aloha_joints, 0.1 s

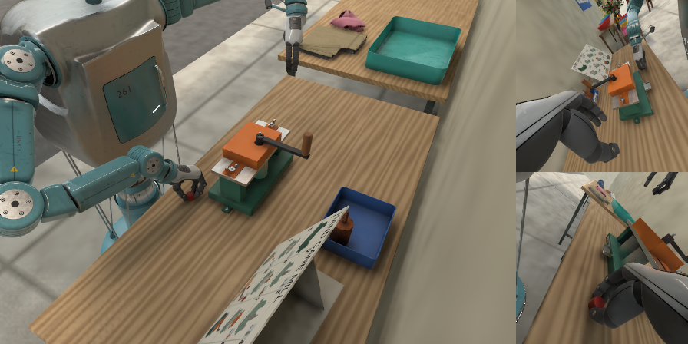R joints 57 47 -87 124 41 -48 18, 344 -75 18, 0 0 -100, 42 91 0, 14, tips 15 31 124, 25 60 126, 6 60 125. L joints 99 82 -83 104 116 -70 -40, 439 361 262, 0 0 -100, -50 86 0, 44, tips 16 -17 124, 21 -76 126, 4 -76 125. Torso joints 308. Base. Camera 861 -609 797, -35 63 -69, 87 49 1
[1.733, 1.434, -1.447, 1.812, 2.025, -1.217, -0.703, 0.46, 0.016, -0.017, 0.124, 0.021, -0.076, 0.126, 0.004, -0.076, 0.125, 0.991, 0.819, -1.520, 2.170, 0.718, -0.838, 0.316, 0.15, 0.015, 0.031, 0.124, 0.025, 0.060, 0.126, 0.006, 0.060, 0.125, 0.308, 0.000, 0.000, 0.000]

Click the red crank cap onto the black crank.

[1.733, 1.434, -1.447, 1.812, 2.025, -1.217, -0.703, 0.46, 0.015, -0.017, 0.124, 0.020, -0.076, 0.125, 0.004, -0.076, 0.125, 0.999, 0.822, -1.515, 2.182, 0.727, -0.849, 0.319, 0.01, 0.017, 0.052, 0.117, 0.022, 0.047, 0.121, 0.005, 0.051, 0.120, 0.308, 0.000, 0.000, 0.000]
